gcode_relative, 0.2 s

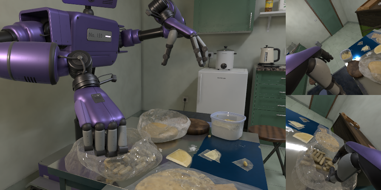R 630 -645 741, 0 0 -100, 87 -49 0, 6, tips 29 58 196, 30 107 198, 11 75 130, -17 71 115, -37 68 104. L 714 -53 1030, 0 0 -100, -100 0 0, 168, tips 26 19 216, 37 -182 218, 7 -183 219, -22 -184 213, -49 -181 180. Camera 1003 -1199 1090, -41 89 -20, 91 41 0

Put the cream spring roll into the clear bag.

T1 G91 G1 X-0.7 Y0.7 Z26.7 A0.0 B0.0 C0.0 S6.3
